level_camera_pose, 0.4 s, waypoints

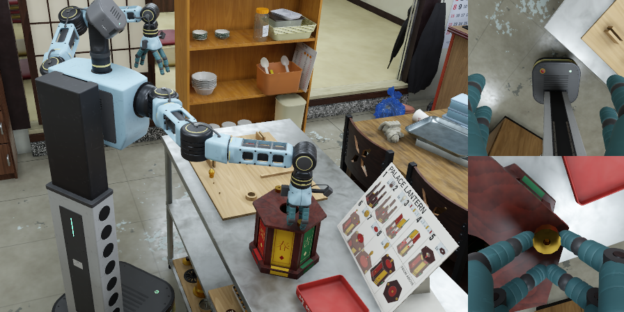R 223 916 1166, 0 100 0, -3 0 -100, 20, tips 18 -17 130, 19 19 131, -19 6 127, -19 -6 127. L -303 772 1970, 0 100 0, 87 0 -49, 112, tips 19 66 131, 19 -66 131, -19 -66 131, -19 66 131. Base. Camera 1126, 2 52 86, 100 -5 0
R556729541500600500497500400020t500500500i500500500m500500500r500500500 L424693742500600500587500451112t500500500i500500500m500500500r500500500 B500500500

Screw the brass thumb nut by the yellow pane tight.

R558729545500600500411500455005t500511496i500480492m500492495r500508496
